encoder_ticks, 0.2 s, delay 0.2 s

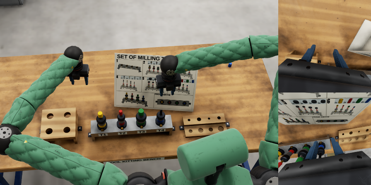R joints 121 20 -110 116 -67 70 82, 594 89 1008, 0 1 -100, 8 -100 -1, 43. L joints 120 70 -121 104 -81 84 26, 723 517 952, 0 0 -100, -8 -100 0, 59. Torso joints 564. Base. Camera -387 272 2426, 57 -3 -82, -5 -100 0
3429,2270,792,3365,1290,2842,2984,43,3417,2842,666,3233,1122,3008,2348,59,564,0,0,2048

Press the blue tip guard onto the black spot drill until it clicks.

3428,2378,750,3395,1259,2855,2908,43,3417,2842,666,3232,1122,3008,2346,59,564,0,0,2048
